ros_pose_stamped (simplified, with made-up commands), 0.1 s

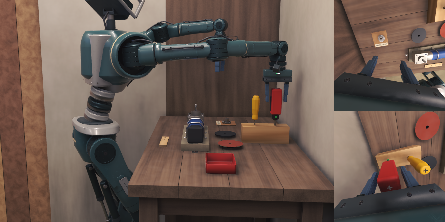R 620 -366 184, 0 0 -100, -87 49 0, 62. L 569 -7 283, 0 0 -100, -78 -62 0, 62. Base. Camera -495 -1704 448, 41 89 -18, 91 -42 0
right_pose: {position: {x: 0.6196, y: -0.3659, z: 0.1842}, orientation: {x: -0.505, y: 0.863, z: -0.001, w: 0.002}}
right_gripper: {position: 0.0618}
left_pose: {position: {x: 0.5685, y: -0.0070, z: 0.2828}, orientation: {x: 0.900, y: -0.436, z: 0.001, w: 0.001}}
left_gripper: {position: 0.0622}
base: {forward: 0.0000, left: 0.0000, turn_left: 0.000}

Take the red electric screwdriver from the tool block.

right_pose: {position: {x: 0.6198, y: -0.3661, z: 0.1811}, orientation: {x: -0.505, y: 0.863, z: -0.001, w: 0.003}}
left_pose: {position: {x: 0.5686, y: -0.0069, z: 0.2829}, orientation: {x: 0.900, y: -0.436, z: 0.001, w: 0.001}}
base: {forward: -0.0002, left: 0.0000, turn_left: 0.000}
